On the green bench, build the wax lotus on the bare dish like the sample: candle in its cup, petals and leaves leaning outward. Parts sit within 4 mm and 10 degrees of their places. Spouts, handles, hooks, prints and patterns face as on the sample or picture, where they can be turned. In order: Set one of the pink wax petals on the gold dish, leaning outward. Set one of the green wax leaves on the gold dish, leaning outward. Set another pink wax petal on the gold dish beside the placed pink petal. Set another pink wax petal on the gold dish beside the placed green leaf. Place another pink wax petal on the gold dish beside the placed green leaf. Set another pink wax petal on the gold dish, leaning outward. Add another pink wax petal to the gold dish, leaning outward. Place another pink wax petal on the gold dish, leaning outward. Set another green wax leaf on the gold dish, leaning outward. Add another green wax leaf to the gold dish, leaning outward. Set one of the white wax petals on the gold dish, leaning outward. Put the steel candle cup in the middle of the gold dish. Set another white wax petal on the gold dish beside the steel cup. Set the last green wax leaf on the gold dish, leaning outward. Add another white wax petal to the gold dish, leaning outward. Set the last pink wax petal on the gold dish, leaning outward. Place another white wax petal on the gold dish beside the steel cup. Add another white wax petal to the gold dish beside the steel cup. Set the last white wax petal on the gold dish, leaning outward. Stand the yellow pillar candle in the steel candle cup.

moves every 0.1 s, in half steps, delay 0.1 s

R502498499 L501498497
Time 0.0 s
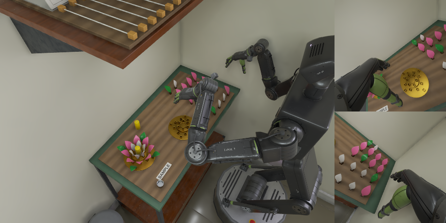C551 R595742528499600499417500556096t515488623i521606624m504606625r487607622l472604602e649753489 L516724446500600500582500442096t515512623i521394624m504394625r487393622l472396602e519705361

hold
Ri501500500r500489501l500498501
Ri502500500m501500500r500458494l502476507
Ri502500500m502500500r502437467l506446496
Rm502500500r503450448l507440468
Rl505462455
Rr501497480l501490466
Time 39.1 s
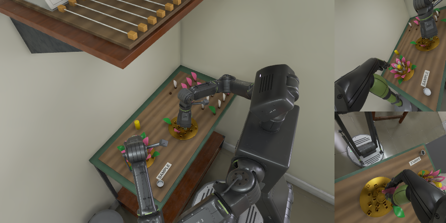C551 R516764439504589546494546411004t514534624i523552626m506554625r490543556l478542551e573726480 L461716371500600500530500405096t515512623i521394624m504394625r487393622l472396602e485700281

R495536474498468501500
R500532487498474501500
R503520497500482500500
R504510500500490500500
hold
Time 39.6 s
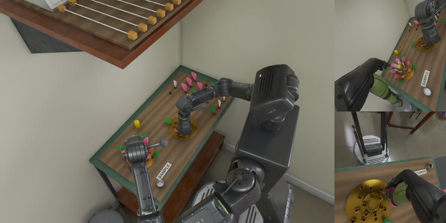C551 R514772434492589544515545412004t514534624i523552626m506554625r490543556l478542551e569729476 L461716371500600500530500405096t515512623i521394624m504394625r487393622l472396602e485700281

hold
hold
Rm500496498
hold
R503500503
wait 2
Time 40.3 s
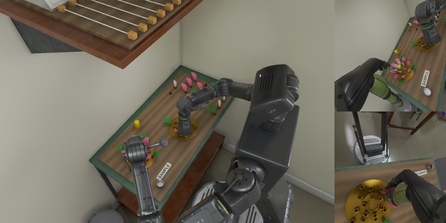C551 R514772434492589544515545412004t514534624i523552626m507554625r490543556l478542551e570729477 L461716371501600500530500405096t515512623i521394624m504394625r487393622l472396602e485700281

hold
R503498501501502502500
R504502499501506504500
R506504498501508504500
R504506500
R503506501
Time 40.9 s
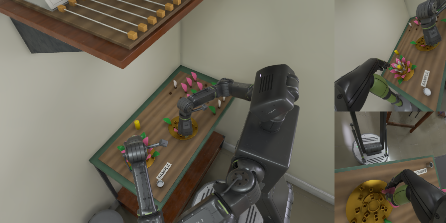C551 R515773434492589545511546412004t514534624i523552626m507554625r490543556l478542551e571729477 L461716371501600500530500405096t515512623i521394624m504394625r487393622l472396602e485700281

R503508501
R502510499
R502510499
R502510499
R503510501
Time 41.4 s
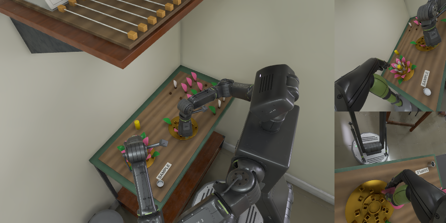C551 R515775434492589545511546412004t514534624i523552626m507554625r490543556l478542551e572730476 L461716371501600500530500405096t515512623i521394624m504394625r487393622l472396602e485700281

R503506501
R503502501
hold
hold
R502496499t502511497i499492497m499496499
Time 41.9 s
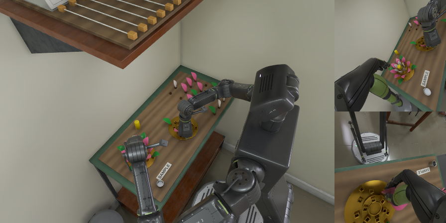C551 R515777434492589545511546412004t514534624i523552626m507554625r490543556l478542551e572731476 L461716371501600500530500405096t515512623i521394624m504394625r487393622l472396602e485700281

Rt501504499i500497499m500499500
R503494497t500499500i500501500m500501500
R503494497t500497500i499503500m500503500
R502492495t500495500i500505500m500505499
R503486490t501494500i499510500m500507500r500498504l500499501
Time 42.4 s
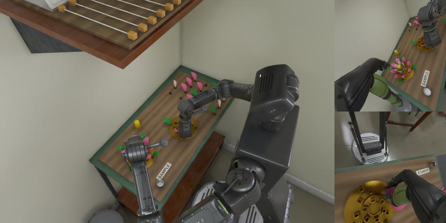C551 R515777434492589545511546412008t514532625i524554626m507557625r490543556l478542551e572731476 L461716371501600500530500405096t515512623i521394624m504394625r487393622l472396602e485700281

R505480483t501498500i500509500m500506500r500499504l501498505
R507476478t501501500i500505500r500497504l500499504
R509472473r500499505l500499503
R509470473r500499505l501498503
R505470485500506500500r500501503l501498503
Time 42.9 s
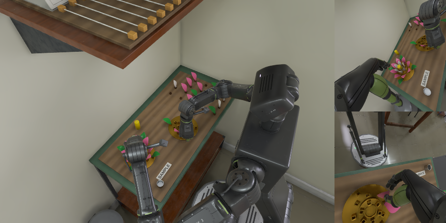C551 R516771428492589545511546412019t515530625i524563626m507563625r490540563l478540555e569731475 L461716371501600500530500405096t515512623i521394624m504394625r487393622l472396602e485700281

R503472501499514503500r500500502
R504476522500524506500l500500501
R506482540501532508500t500499500i500501500m500501500r500500501l500501501
R506488564499536509500
R507496583500538511500l500501501
